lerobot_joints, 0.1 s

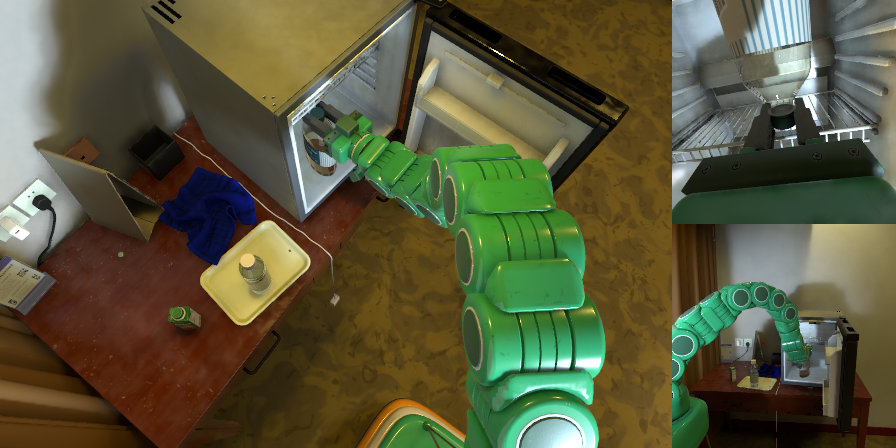R joints 51 19 0 26 -46 -24 14, 723 -484 244, 99 -12 -7, 12 99 0, 29. Camera 327 -45 1051, 24 -30 -92, -81 -59 -2
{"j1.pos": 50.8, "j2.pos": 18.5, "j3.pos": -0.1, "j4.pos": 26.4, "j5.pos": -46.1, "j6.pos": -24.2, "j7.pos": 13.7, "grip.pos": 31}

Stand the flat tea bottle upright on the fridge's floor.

{"j1.pos": 47.6, "j2.pos": 19.3, "j3.pos": 0.6, "j4.pos": 24.9, "j5.pos": -43.9, "j6.pos": -22.9, "j7.pos": 15.1, "grip.pos": 0}
